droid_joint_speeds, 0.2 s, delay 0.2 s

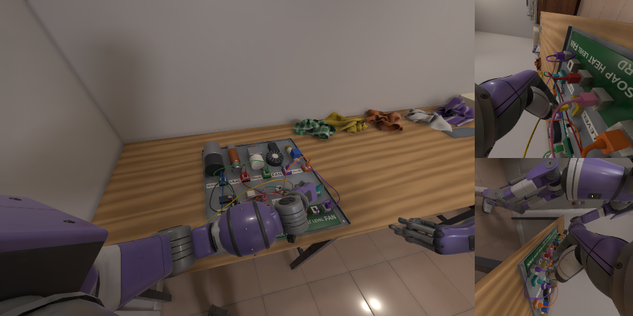R joints 37 70 -35 76 -46 84 16, 401 -345 981, 55 53 -64, -69 72 1, 13, tips 15 27 125, 15 67 126, 6 43 74, -10 40 66. L joints 35 5 -58 95 -22 -60 -5, 480 -78 905, 65 34 -68, -52 85 -7, 0, tips 15 -42 123, 17 -52 124, 7 -44 70, -10 -41 62. Torso joints 518. Base. Head 18 46. Camera 105 25 1415, 66 21 -72, 31 -95 0

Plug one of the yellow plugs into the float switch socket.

[0.00, 0.00, 0.00, 0.00, 0.00, 0.00, 0.00, 0.86, 0.000, 0.000, 0.000, 0.000, 0.000, 0.000, 0.000, 0.000, 0.000, 0.000, 0.000, 0.000, 0.01, -0.01, 0.00, -0.02, 0.00, 0.01, 0.00, 0.92, -0.006, 0.037, 0.001, -0.006, -0.036, 0.003, 0.000, 0.008, 0.007, 0.000, 0.005, 0.009, 0.000, 0.000, 0.000, 0.00, 0.00, 0.00]
